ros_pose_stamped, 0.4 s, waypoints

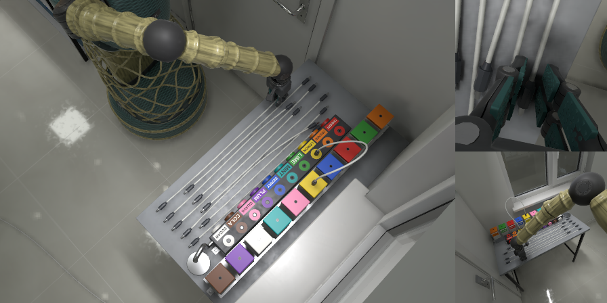R 724 118 21, 5 0 -100, -100 6 -5, 22. Base. Camera 1115 -548 1630, -23 22 -95, 74 67 -2
pose: {position: {x: 0.7243, y: 0.1178, z: 0.0208}, orientation: {x: -0.686, y: 0.727, z: -0.016, w: 0.019}}
gripper: {position: 0.0224}
base: {forward: 0.0000, left: 0.0000, turn_left: 0.000}

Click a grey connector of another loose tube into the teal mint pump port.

pose: {position: {x: 0.7244, y: 0.1177, z: 0.0206}, orientation: {x: -0.686, y: 0.727, z: -0.016, w: 0.019}}
gripper: {position: 0.0004}
